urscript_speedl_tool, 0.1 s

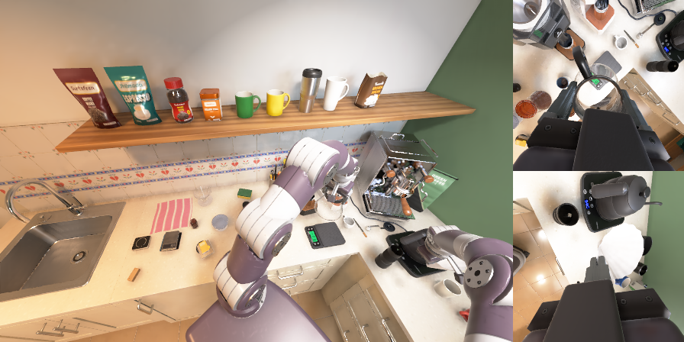R 651 666 254, 48 87 8, 86 -49 16, 3. L 338 576 480, 21 95 22, 71 0 -70, 77. Base. Head 48 42. Camera 944, 0 67 74, 100 0 0

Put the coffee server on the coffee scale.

speedl(in_tool([0.000, 0.000, 0.000, 0.00, 0.00, 0.00]), a=5) # right
rq_move(255) # right
speedl(in_tool([0.007, 0.032, 0.079, 0.00, -0.01, 0.04]), a=5) # left
rq_move(71) # left
set_base([0.000, 0.000, 0.00])
set_head([0.00, 0.00])
